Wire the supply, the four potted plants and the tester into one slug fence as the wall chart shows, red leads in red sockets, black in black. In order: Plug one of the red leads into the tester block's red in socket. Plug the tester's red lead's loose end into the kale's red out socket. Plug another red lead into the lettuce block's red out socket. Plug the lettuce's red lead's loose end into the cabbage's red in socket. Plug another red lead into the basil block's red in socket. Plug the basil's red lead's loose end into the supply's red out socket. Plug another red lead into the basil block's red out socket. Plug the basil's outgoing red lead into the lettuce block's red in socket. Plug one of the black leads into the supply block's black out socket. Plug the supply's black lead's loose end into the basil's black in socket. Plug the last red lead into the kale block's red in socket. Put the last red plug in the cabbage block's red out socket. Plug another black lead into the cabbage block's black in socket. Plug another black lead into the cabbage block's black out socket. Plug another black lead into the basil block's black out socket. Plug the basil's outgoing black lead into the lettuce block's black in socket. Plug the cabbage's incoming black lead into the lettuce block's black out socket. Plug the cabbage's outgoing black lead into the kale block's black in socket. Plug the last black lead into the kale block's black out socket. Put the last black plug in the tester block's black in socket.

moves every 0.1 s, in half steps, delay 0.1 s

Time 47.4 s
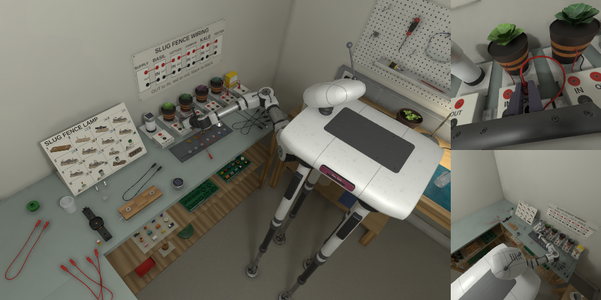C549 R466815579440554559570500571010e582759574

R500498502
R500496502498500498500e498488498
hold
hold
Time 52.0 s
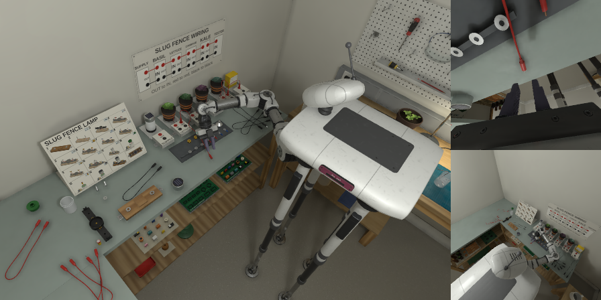C549 R512812520526584452588500548024e583764574

R498550500500504500500
R498558500
R498554500500502500500
R500542500
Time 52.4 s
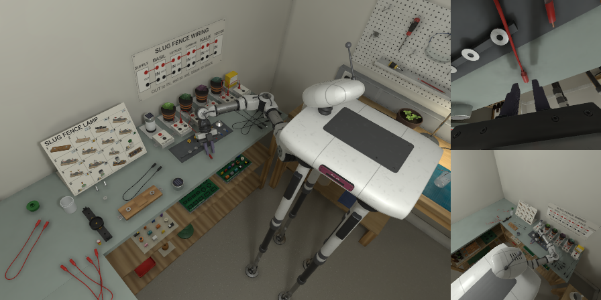C549 R512822520525584452589500546024e583768574

R500526500
R500512500
hold
R500506500500500500476
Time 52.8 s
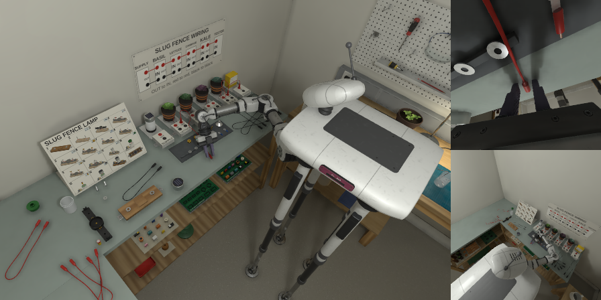C549 R512826520525584451589500546024e583770574

hold
hold
hold
hold
hold
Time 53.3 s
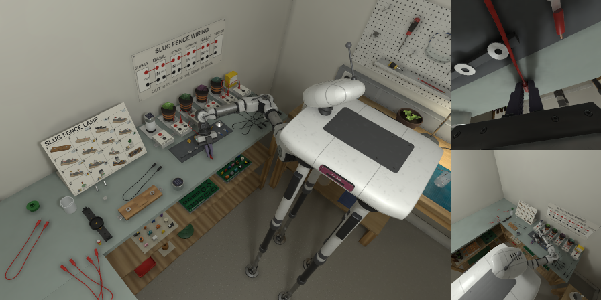C549 R512826520525584451589500546010e583770574

R500498500
R500486500
R502458500
R502428500
R500408500
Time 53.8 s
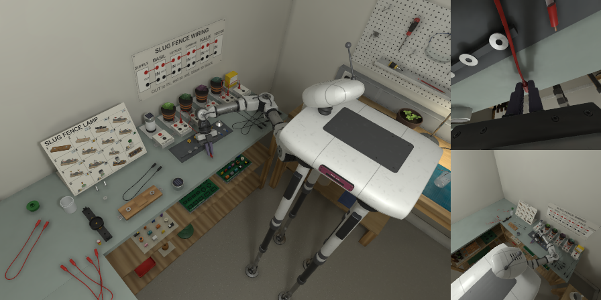C549 R512820520525584452589500546010e583768574

R500400500502500502500e500450498
R500398500509498505500e500444496
R500396500517496508500
R500396500523494512500
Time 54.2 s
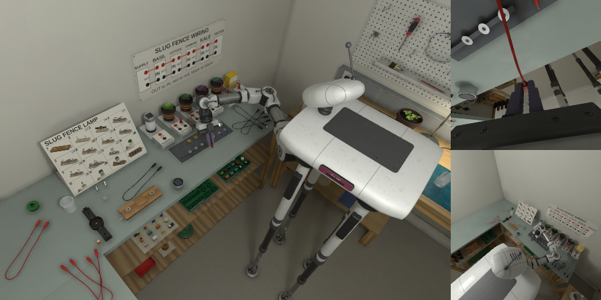C549 R512799520523587456589500546010e584758574

R500396500526494515500
R499400512526494515500
R497406530526494515500
R496426555526494515500
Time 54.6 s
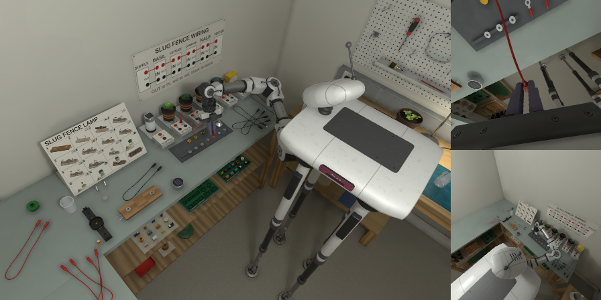C549 R512777522515595474587500550010e585740571

R494452577526494515500
R492474593526494515500
R491488600524494516500
R493496601526494517500
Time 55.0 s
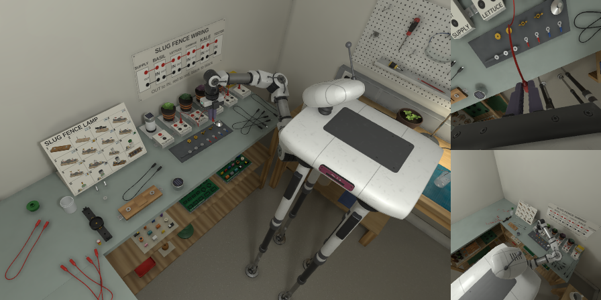C549 R510768539505600492584500554010e590731569

R493498601526494517500
R491498602526494517500e537508508
R491500602524494519500
R493500601524494519500
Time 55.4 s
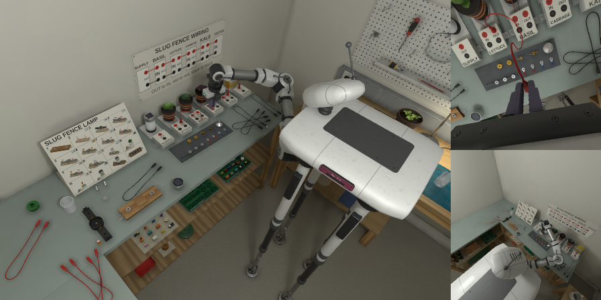C549 R509767560493599510582500558010e598731570

R493498601526494519500
R491498602526494519500
R491498602524494519500
R493498601522494520500
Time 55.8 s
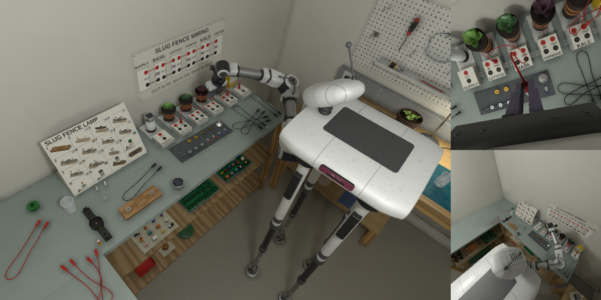C549 R508767582479594527579500561010e607734571

R493498599524494519500
R493500599524494521500
R493502599522494522500
R492518595522494522500
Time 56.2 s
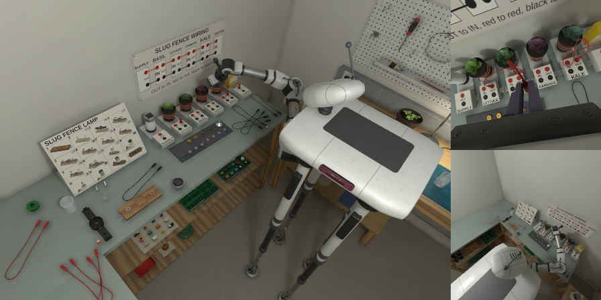C549 R507766603465584541576500565010e614739573

R493542583522494522500
R495568563522494522500
R498588534522494522500
R499600512523494524500
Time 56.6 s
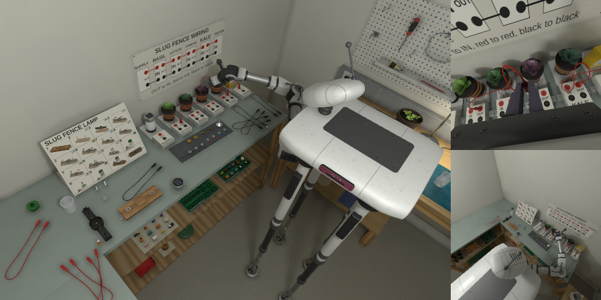C549 R506776619452571552573500568010e621749574

R500602500521492524500
R500600496516494518500
R500598496509496511500
R498582496505498506500
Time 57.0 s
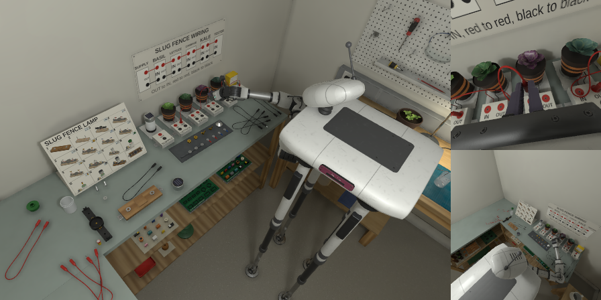C549 R506798619441555559570500571010e630768574

R500558498
R500532500
hold
R500504500
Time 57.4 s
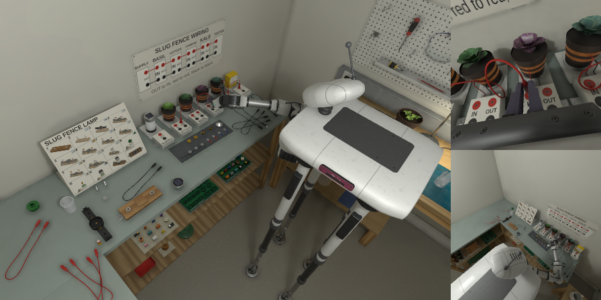C549 R506808619440554559570500571010e631779573

hold
hold
hold
R498506500498500498500
R496512500496500496500
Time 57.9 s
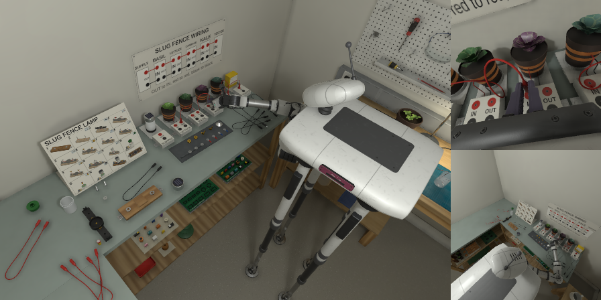C549 R506809619440554559570500571010e631780573

R498514500498500496500
R500514500
R500512500
R500512500
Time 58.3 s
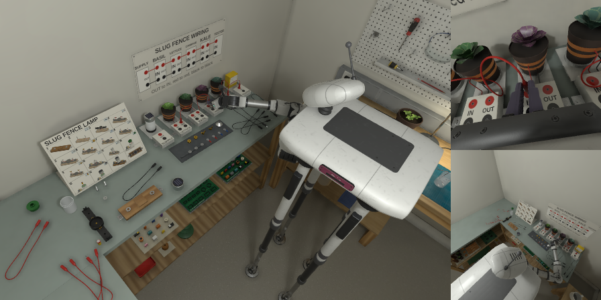C549 R506812619441556558570500571010e630780573

R500512500
R500512502
R500514502
R500514502
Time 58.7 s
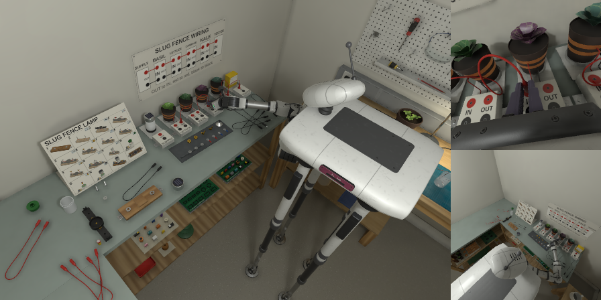C549 R506813619440555558570500572010e630781573

hold
R500508502
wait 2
R500516502
R500524502e496502500
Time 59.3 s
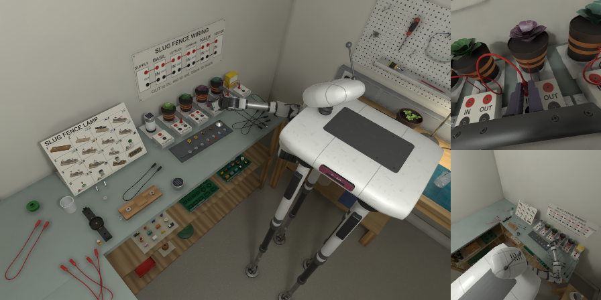C549 R506814619440555558570500572010e630782572

R500528502
R500530502
hold
hold
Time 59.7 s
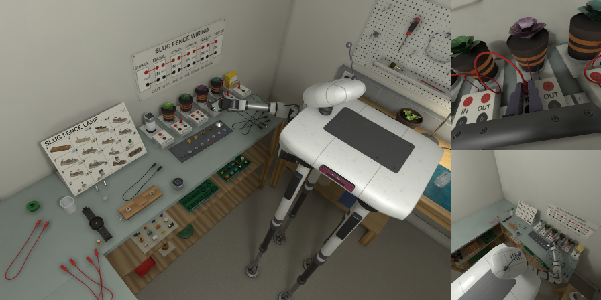C549 R506815619440554559570500572010e630783572

R500512502
R500502502
R500498502
R500496502
hold
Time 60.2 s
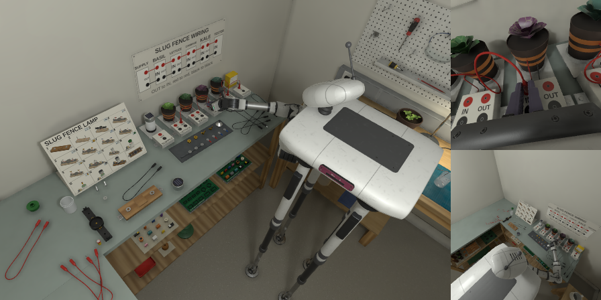C549 R506815619441556558570500572010e630782572

hold
R500496502500500500514
hold
hold
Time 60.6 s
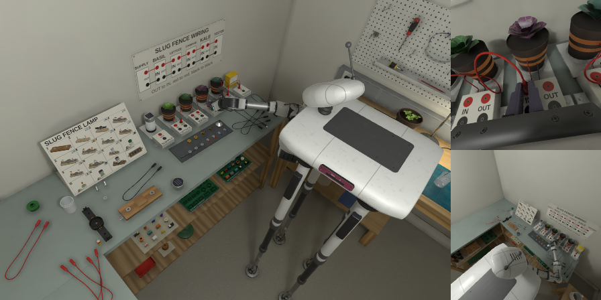C549 R506815619441557557570500572010e630781573

hold
hold
R500502498
R504498496
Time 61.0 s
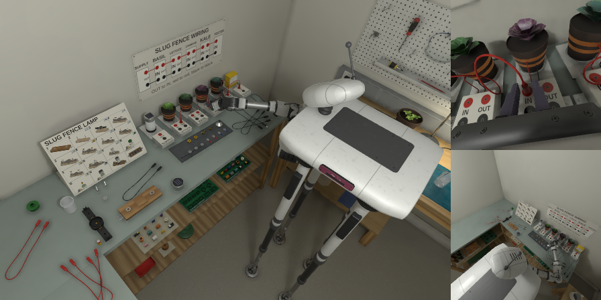C549 R506815619441556558570500571024e630781573

R511492489
R522480480
R535468468498498498500
R542456459495490492500
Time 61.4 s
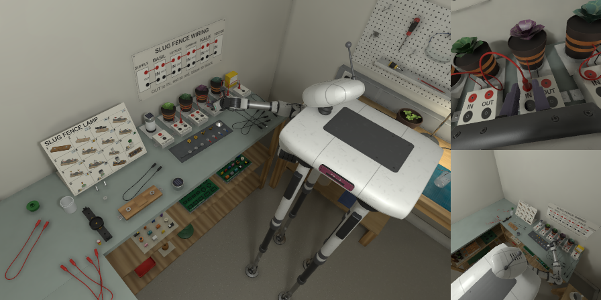C549 R509812616441556558570500572024e632781572

R544450457491478487500e547418491
R542446457486470481500
R542444459484468480500
R536438458486468479500
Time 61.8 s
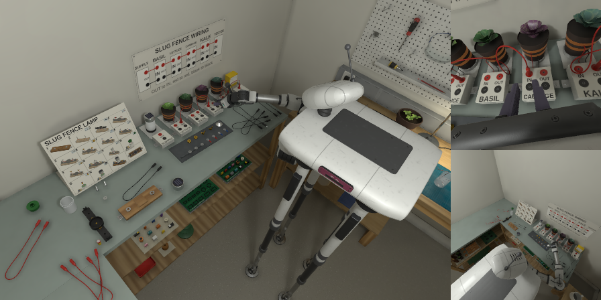C549 R518801607439566544558500582024e642767570

R529440451488468479500
R520444444489468477500
R511450436489468477500
R505454431491466475500
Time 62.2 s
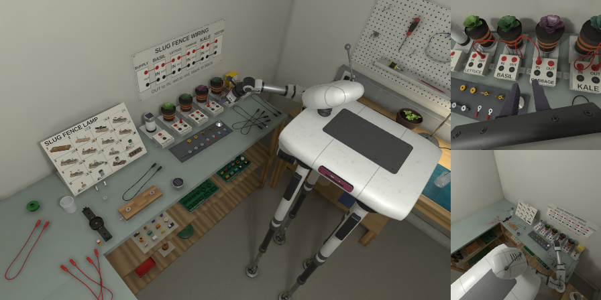C549 R524789596443578524538499592024e646752566

R498456428493466475500
R496460426493468475500
R494462424495468476500
R494462424497468476500
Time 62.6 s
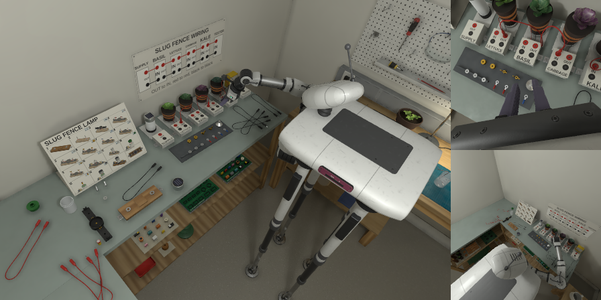C549 R523781581454588508516500599024e640744567

R494462424497468474500
R494464426499468474500
R494464426501468476500e440460506
R496464424503470475500e433478513
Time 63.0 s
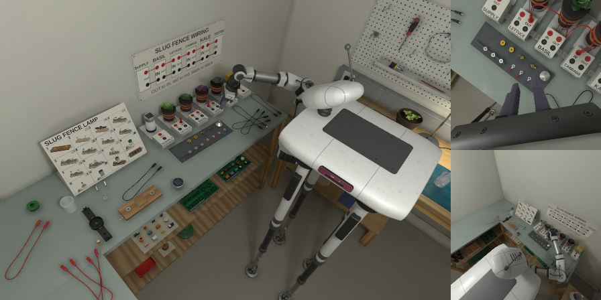C549 R522773565470595498492500600024e629735568

R496464424503470475500e429482510
R496468426505468475500
R494466430507468475500
R496470440508472479500
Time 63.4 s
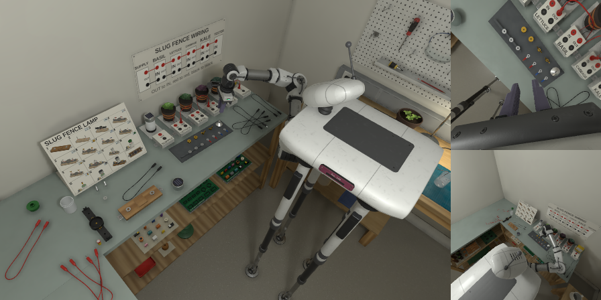C549 R521765550488599497470500595024e615729569

R497480458506476483500
R499490476505484487500
R499496490503492494500
hold
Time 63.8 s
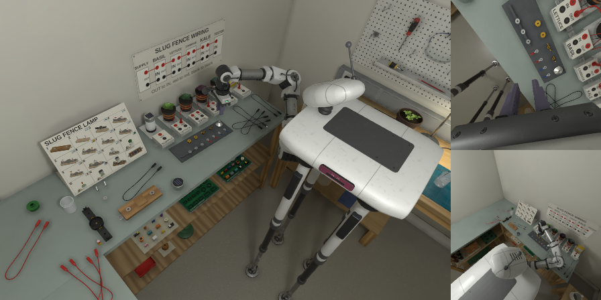C549 R520761542500600500456500590024e605723567

hold
hold
B500501500
B501504502
B502509504
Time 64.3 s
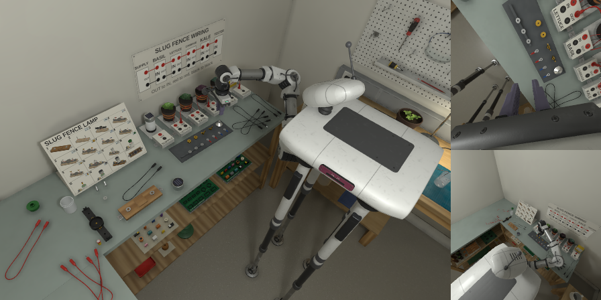C549 R520761541500600500455500590024e604723566

B503515507
B504520509
B505524511
B505528512
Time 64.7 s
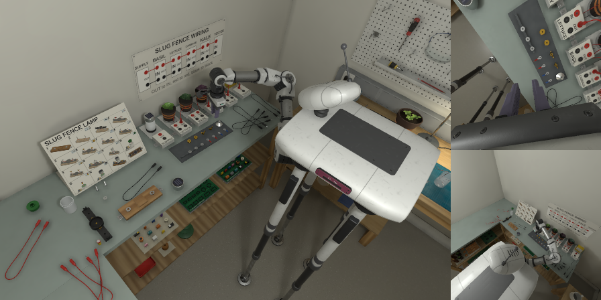C549 R512761534500600500454500589024e598723562

B506531514
B507535515
B507538517
B508541518
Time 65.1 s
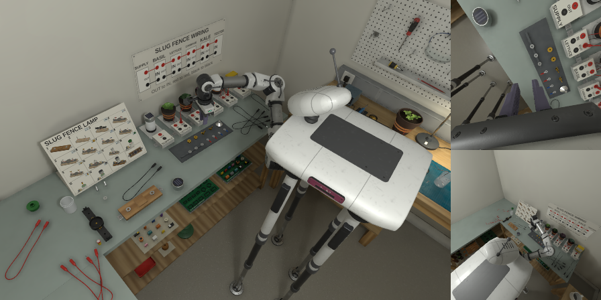C549 R498761520500600500450500587024e583723552

B508542519
B508543519
B508544520
B508545520
